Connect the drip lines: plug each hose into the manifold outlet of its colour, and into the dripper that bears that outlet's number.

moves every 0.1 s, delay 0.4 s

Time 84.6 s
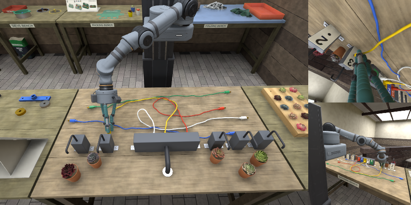C546 R447666359502580441497559580013e488584437

hold
hold
R501500492
R501500488
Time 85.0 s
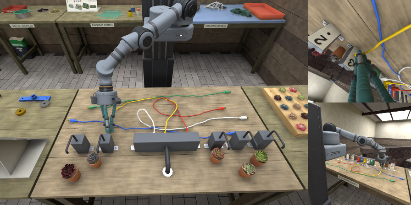C546 R447666358502581441497559581013e488584436

R502500485
R502501484
R502501480
R503501477
R503501473
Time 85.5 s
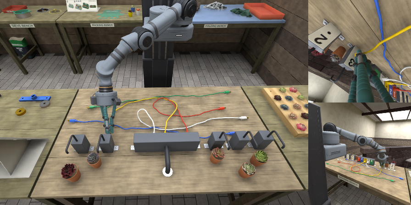C546 R447666357502581442497558581013e487584434

R503501471
hold
R504500473496501501500
hold
